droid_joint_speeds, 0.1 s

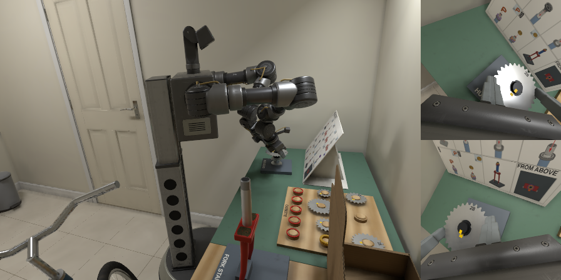R joints 93 6 -121 122 -58 -48 8, 464 -31 861, 51 25 -82, 24 -96 -15, 0. L joints 100 -14 -136 130 -76 -42 76, 432 94 863, 57 2 -82, 26 -95 15, 0. Torso joints 735. Base. Camera 79 -1183 1390, 2 94 -33, 100 -5 -8

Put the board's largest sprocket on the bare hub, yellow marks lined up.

[0.00, 0.00, 0.00, 0.00, 0.00, 0.00, 0.00, 1.00, -0.02, 0.00, -0.01, -0.01, 0.00, -0.01, 0.00, 1.00, 0.000, 0.000, 0.000, 0.00]
